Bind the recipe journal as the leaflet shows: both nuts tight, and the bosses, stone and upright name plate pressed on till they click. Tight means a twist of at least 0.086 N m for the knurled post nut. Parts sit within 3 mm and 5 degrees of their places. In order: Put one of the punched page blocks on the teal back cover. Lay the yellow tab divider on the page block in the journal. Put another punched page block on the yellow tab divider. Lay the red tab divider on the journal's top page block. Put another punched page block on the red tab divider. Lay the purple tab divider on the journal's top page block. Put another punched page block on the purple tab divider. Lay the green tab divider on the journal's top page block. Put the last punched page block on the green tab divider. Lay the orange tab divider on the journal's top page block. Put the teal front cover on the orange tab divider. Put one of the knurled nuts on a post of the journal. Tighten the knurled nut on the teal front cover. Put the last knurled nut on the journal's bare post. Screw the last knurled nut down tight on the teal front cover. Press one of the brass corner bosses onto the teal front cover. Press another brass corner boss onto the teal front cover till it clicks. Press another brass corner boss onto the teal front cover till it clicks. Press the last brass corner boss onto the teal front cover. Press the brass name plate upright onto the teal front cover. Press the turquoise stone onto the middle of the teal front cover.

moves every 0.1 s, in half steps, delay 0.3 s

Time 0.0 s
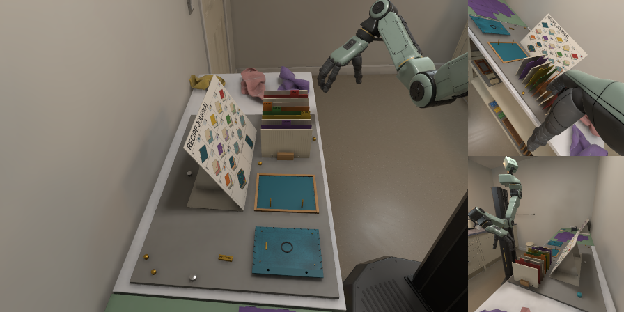C542 R589650511500600500403500475115t519487648i527625649m505626650r484626645e630619443

hold
B498500497
B494500491
B488500482
B481500473
B475501464
R507500500 B470501456
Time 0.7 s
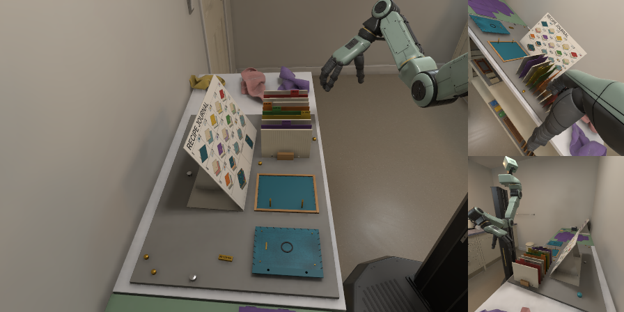C542 R592650513500600500403500477115t519487648i527625649m505626650r484626645e632619444

B466502451
R503498500 B462502446
B459502442
B457502439
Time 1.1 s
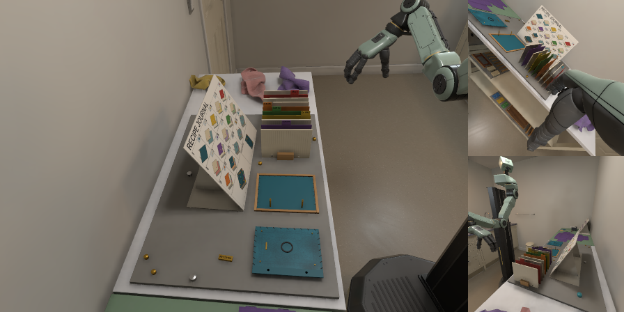C542 R620650522500600500401500489115t519487648i527625649m505626650r484626645e649619449

B455503435
R501500498 B455503435
B456503438
B458503441
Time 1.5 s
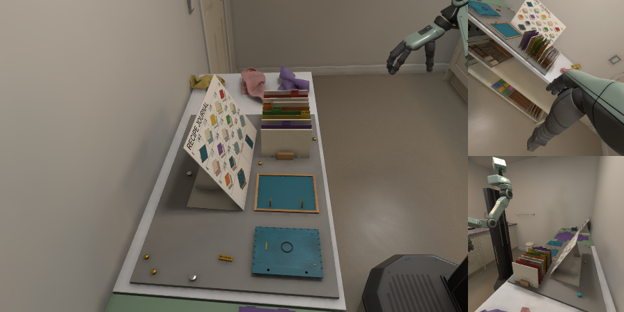C542 R665650530500600500400500507115t519487648i527625649m505626650r484626645e678619453

B460502444
B463502449
B467502453
B472502459
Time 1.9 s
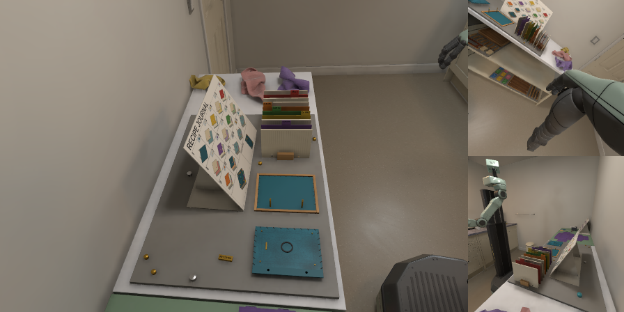C542 R713650529500600500404500526115t519487648i527625649m505626650r484626645e711619451

B478501469
R494500501 B483501478
R492500501 B489501485
hold
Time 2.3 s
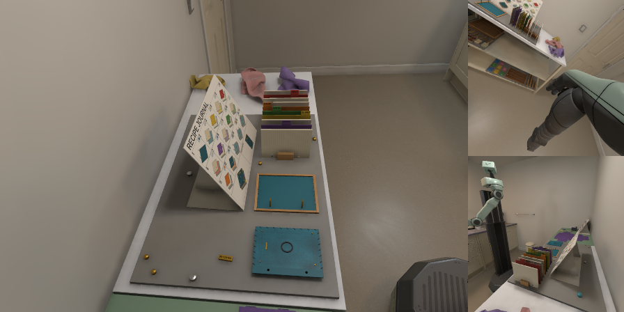C542 R747650523500600500408500540115t519487648i527625649m505626650r484626645e736619445

B501501501
R496500502 B503501507
B505501514
B507501521
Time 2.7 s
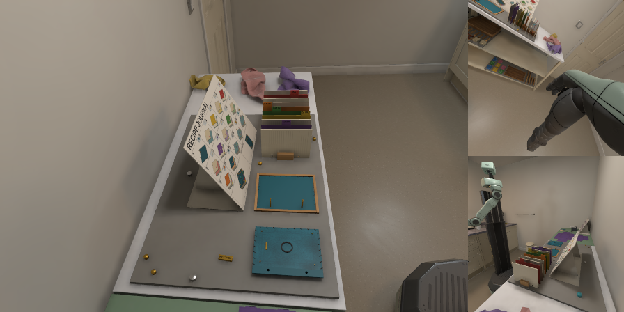C542 R755650520500600500409500542115t519487648i527625649m505626650r484626645e743619442

R498500499 B510501527
B512501534
R494500501 B513501539
B514501544
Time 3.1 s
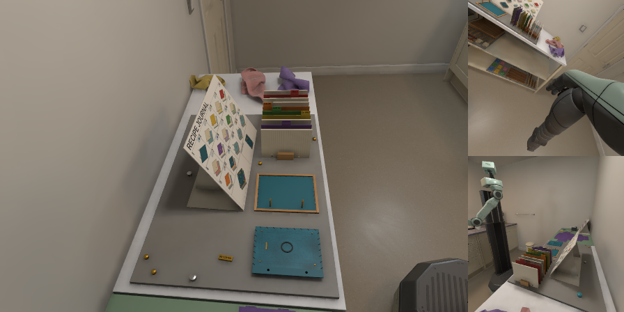C542 R744650523500600500407500537115t519487648i527625649m505626650r484626645e738619444

B516501549
B518501553
B519501557
B519502560
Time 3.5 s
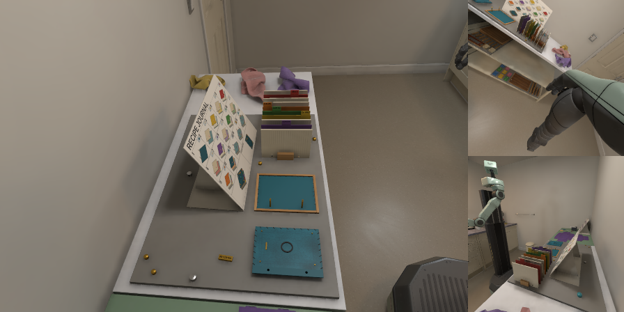C542 R718650526500600500403500525115t519487648i527625649m505626650r484626645e724619447

B520502563
B521502564
B521502564
R498498499 B521502565
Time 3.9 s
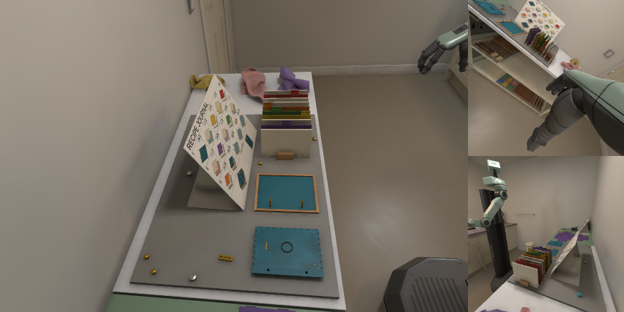C542 R682650525500600500400500506115t519487648i527625649m505626650r484626645e704619448

B521502565
B521502565
B520502562
R501500498 B519502559
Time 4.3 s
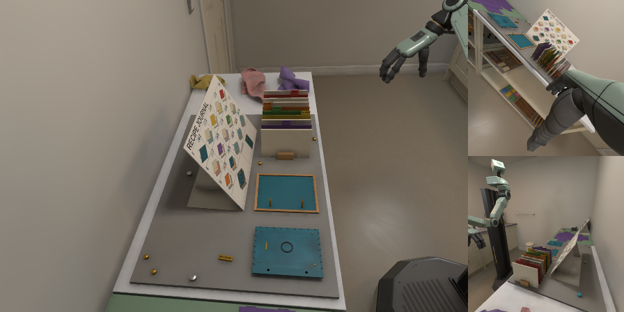C542 R643650516500600500401500486115t519487648i527625649m505626650r484626645e680619445

B518502556
B517502553
B515502548
B514501543
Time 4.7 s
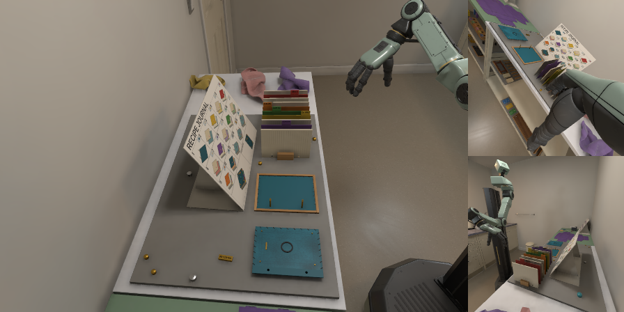C542 R609650500500600500406500466115t519487648i527625649m505626650r484626645e659619437

B513501538
B511501533
R502500501 B508501528
R503500502 B506501522
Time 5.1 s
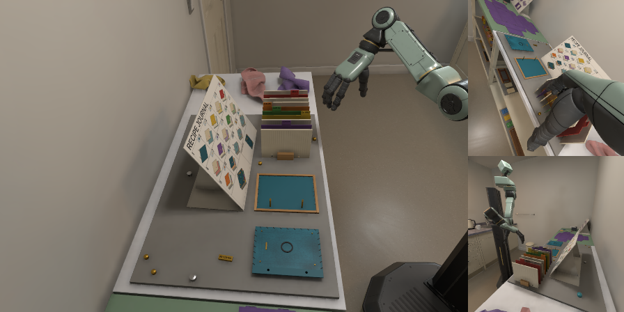C542 R585650483500600500412500453115t519487648i527625649m505626650r484626645e643619428

B504501517
R503498502 B503501510
hold
hold
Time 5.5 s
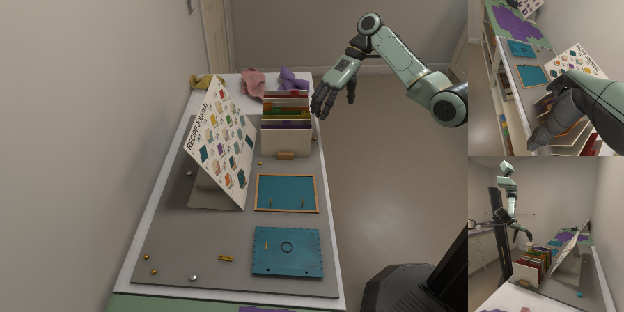C542 R574650473500600500416500446115t519487648i527625649m505626650r484626645e635619422

hold
B500500500
hold
Ri501500500m501500500r500482501
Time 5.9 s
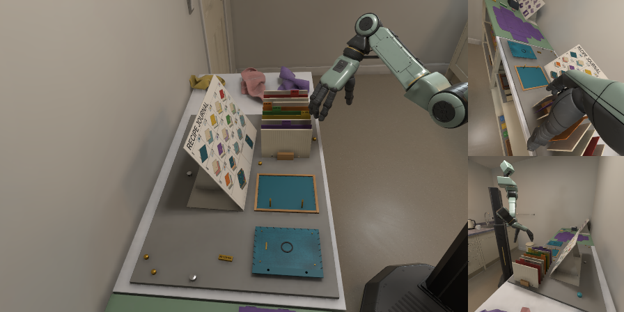C542 R573650472500600500416500445115t519487648i527625649m505626650r484626645e634619421

Ri503500500m502500500r500449490
Rm503500500r502426457
Rr503443438
Rr503474446
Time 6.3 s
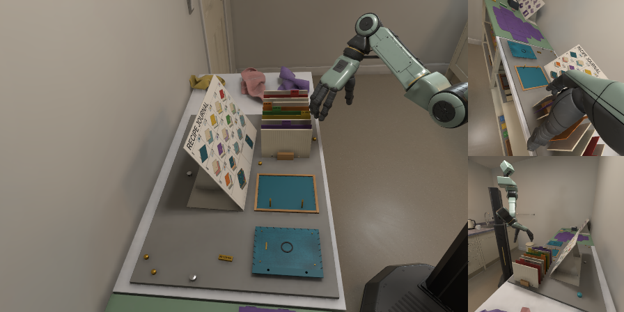C542 R573650472500600500416500445115t519487648i528625649m506626650r484616646e634619421

hold
hold
R500498500495506504500t500501500i500496501m500499500
R502494501490512507500t500504501i500493501m500495500
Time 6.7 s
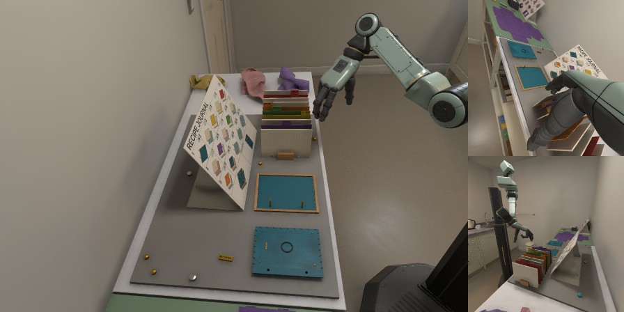C542 R573650472500600500416500445115t519487647i530625649m508626650r487548584e634619421

R503492500483518512500t500507501i500490501m500492500r500501500
R503492500481522515500t500510501i501490500m500490500
R503492500481524515500t500511500i501490499m500489500
R503492500478526516500t500511500i500490500m500489500
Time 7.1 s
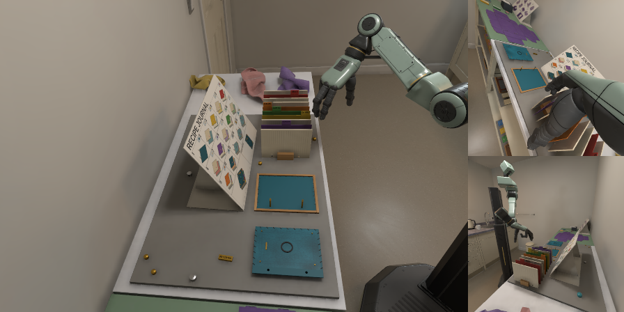C542 R573649472496600494413494451112t520489648i530619650m508623650r487548580e635619421

R502492497478526516500t500511500i500490500m500489500
R501492498479524517500t500511500i500489500m500489500
R502494497479524517500t500511500i500489500m500489500
R504494498478524516500t500511500i500489500m500489500
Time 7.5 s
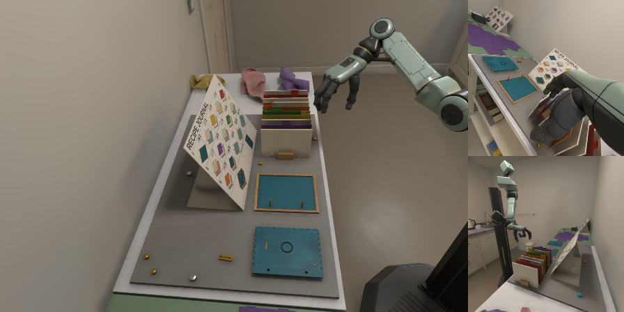C542 R573647471482596480407477471086t520503649i531606650m508609650r487549580e640622420

R502494497479524514500t500510500i500489500m500489500
R501492498479524514500t500510500i500489500m500489500
R502494497479524517500t500509500i500489500m500489500
R502494497479526517500t500509500i500489500m500489500
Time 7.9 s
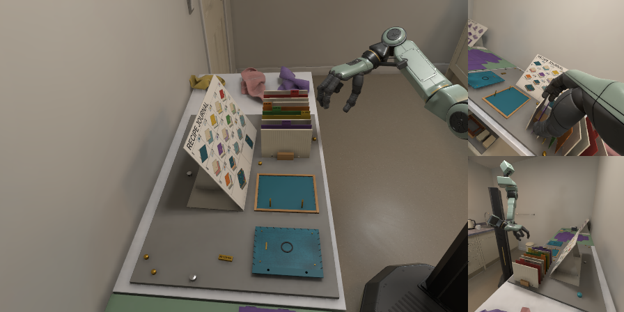C542 R572645471466589470407463493059t520516649i531593650m508596650r487549580e646626417

R504494495478526516500t500510500i500489500m500489500
R504494495478524516500t500510500i500494500m500489500
R504496495479524517500t500511500i500494500m500495500
R501496496481524515500t500509500m500495500
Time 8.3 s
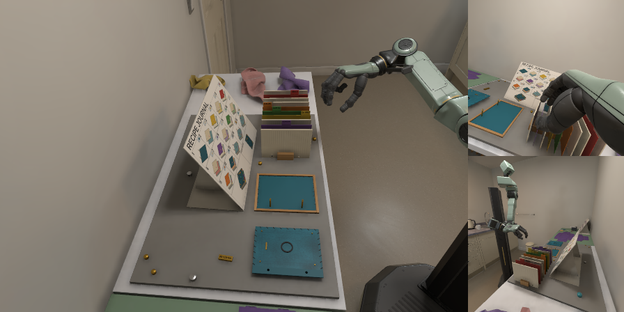C542 R572643470450579464413453518034t520527649i531579650m508582650r487549580e650631410

R501494496479524514500t500507498i499493498m500495498r500500499
R502494494478524516500t499500500i500499500m500498500
R502496494479526517500t499500500
R502496494479526517500t501511497i499496499m500496498r500500498
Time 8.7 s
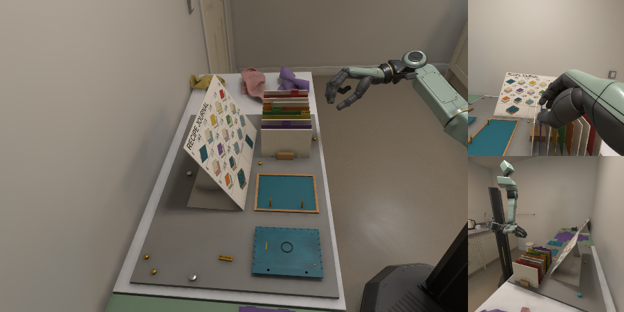C542 R572641469435566463425448541014t520539649i531572650m508573650r487549580e654636401

R500496493479524517500t500501500i500501500m500499500r500500501
R500496493478524516500
R500496493478526516500t499495502m500502502
R499494492481526515500t500498501
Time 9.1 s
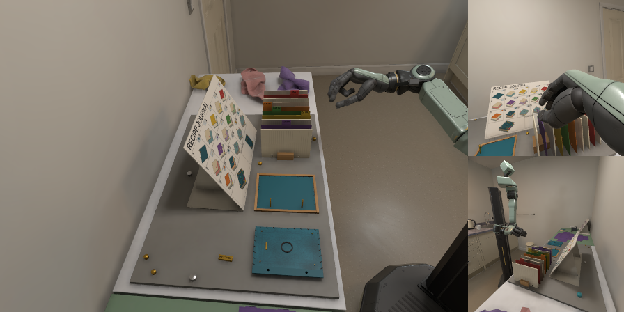C542 R572640468421551467441449562004t520545647i530568649m508569649r487549578e657640391

R499494492481524515500m500501500
R500494493478524516500
R500496493478526516500
R499496492479526517500
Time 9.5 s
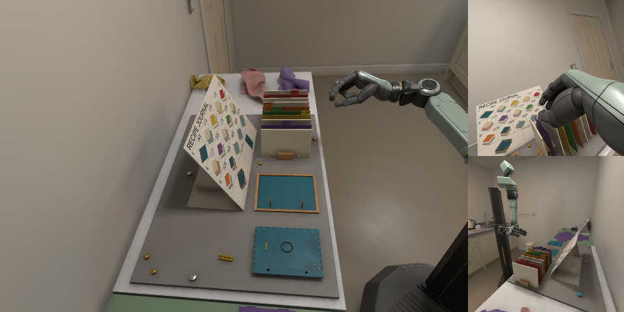C542 R571638467410537476460455580010t519541649i531571650m508571650r487549580e660643379

R500494490479524517500
R500494490478524516500
R499494492479526514500
R498494493481526515500
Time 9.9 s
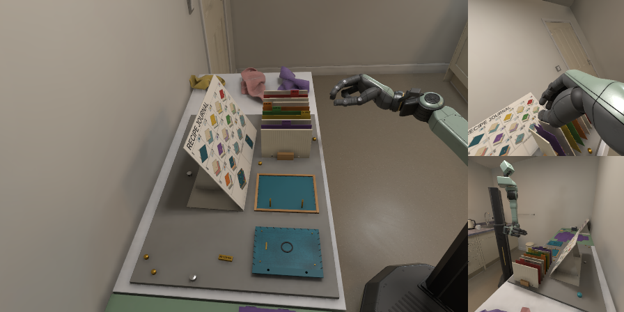C542 R571636466403522489482466592011t519541649i531571650m508571650r487549580e663644367

R498494493482522514500
R498496493483518512500
R499494494487516510500
R499498494490512507500
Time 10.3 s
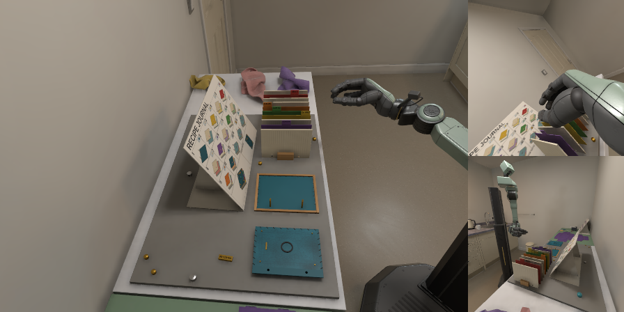C542 R571634465401511505503480598011t519541649i531571650m508571650r487549580e667644358

R498496496492508507500
R498498499494508505500
R498500499494508505500
R500498497494508505500
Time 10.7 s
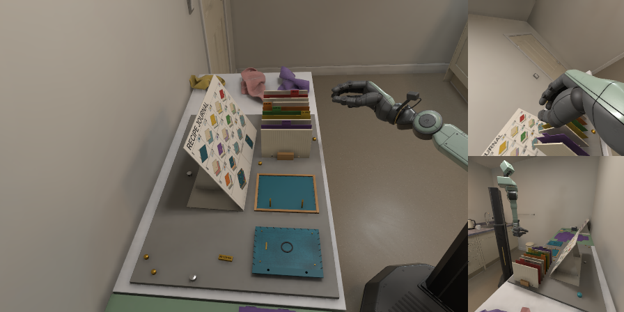C542 R571633464401505515515490598011t519541649i531571650m508571650r487549580e670644354

R499496494494506505500
R500498497494506505500
R498498499495506504500
R498496499496506502500
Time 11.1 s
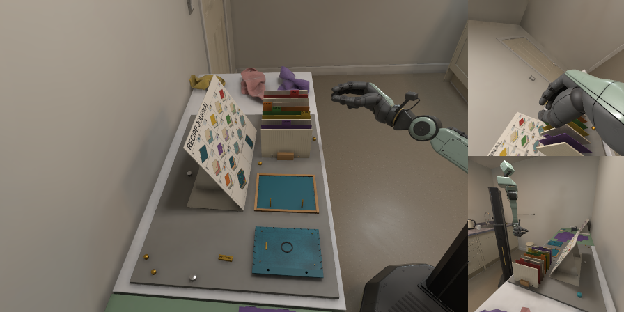C542 R571632464402502521521496598011t519541649i531571650m508571650r487549580e671644354

hold
R501500498499500502500
hold
R500500500
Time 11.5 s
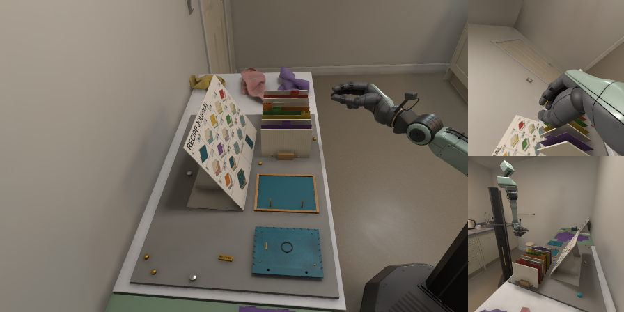C542 R570632464403501525525500597011t519541649i531571650m508571650r487549580e672644353

R499502502
R500510500e500510500
R500524500e500524500
R500536500e500536500
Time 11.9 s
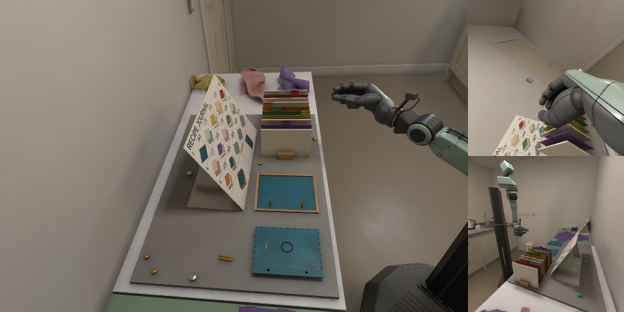C542 R570632464403500525525500597011t519541649i531571650m508571650r487549580e672644353

R500544500e500540500
R500550500e501540498
R500546500e500540500
R500540500e500540500
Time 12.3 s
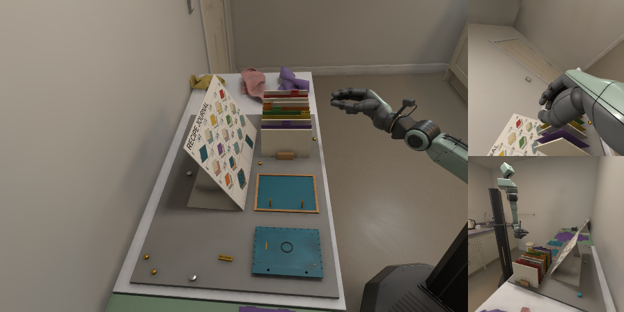C542 R570638464403500525525500597011t519541649i531571650m508571650r487549580e672648353

R500538500e500540500
R500538500e500540500
R500540500e500540500
R500538500e500540500
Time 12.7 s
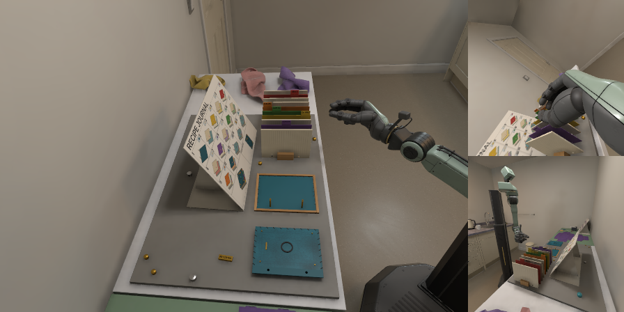C542 R570648464403500525525500597011t519541649i531571650m508571650r487549580e672657353

R500538500e500540500
R500538500e500540500
R500538500e500540500
R500540500e500540500
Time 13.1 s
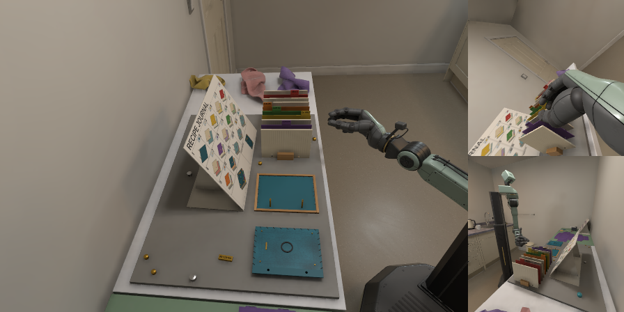C542 R570657464403500525525500597011t519541649i531571650m508571650r487549580e672666353

R500540500e500540500
R500534500e500540500
R500524500e500540500
R500514500e500524500
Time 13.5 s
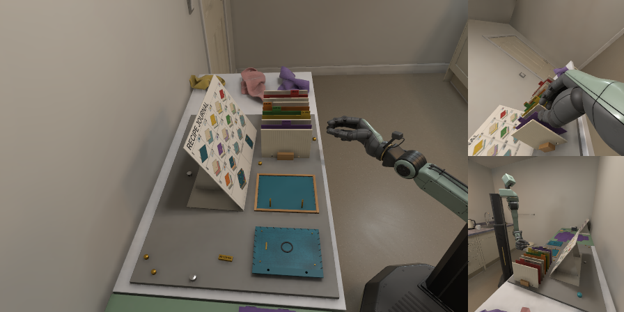C542 R570666464403500525525500597011t519541649i531571650m508571650r487549580e672675353

hold
hold
hold
hold
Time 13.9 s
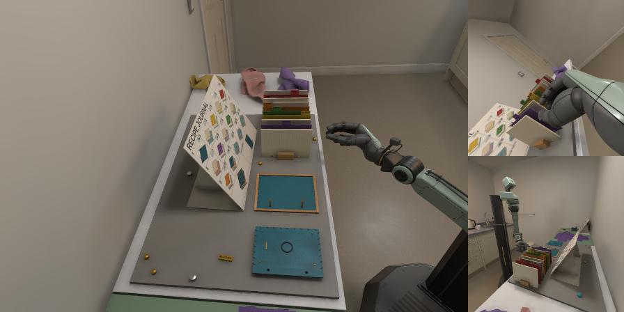C542 R570670464403500525525500597011t519541649i531571650m508571650r487549580e672683353

R481502498
R461502498
R453502499
R453502499500502500500
R457502500
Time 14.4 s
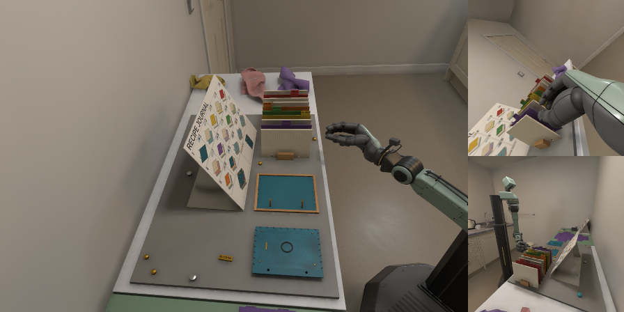C542 R569671464403500525525500597011t519541649i531571650m508571650r487549580e671683354

R467498500
R474500500
R476500502
R483500502
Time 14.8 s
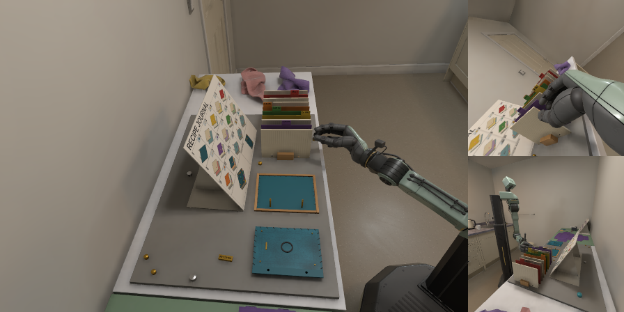C542 R559671464403500526526500597011t519541649i531571650m508571650r487549580e667683360

hold
hold
hold
R499502502500498500500
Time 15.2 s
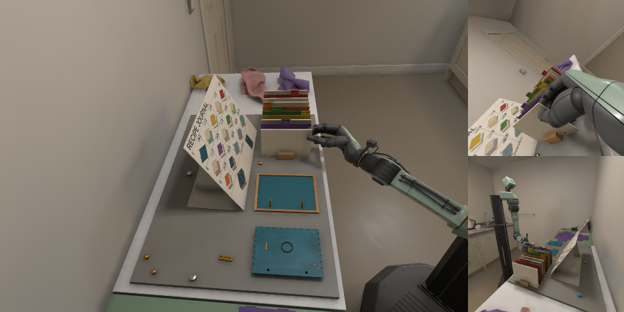C542 R554671464403500526526500597011t519541649i531571650m508571650r487549580e664683362

R496502505
hold
hold
hold
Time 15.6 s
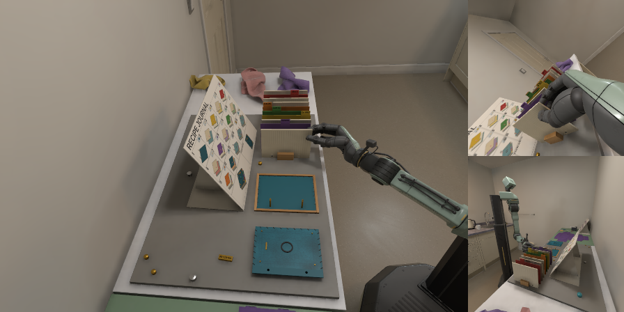C542 R554671464403500525525500597011t519541649i531571650m508571649r487549580e664683362

Rt500504500i500497500m500498501
Rt500505500i500495500m500496501
Rt500505500i500495500
R499500502t500505500i500495500m500494500
Rt500500499i500495500m500495500
Rt501510496i499495498m500495497r500500498
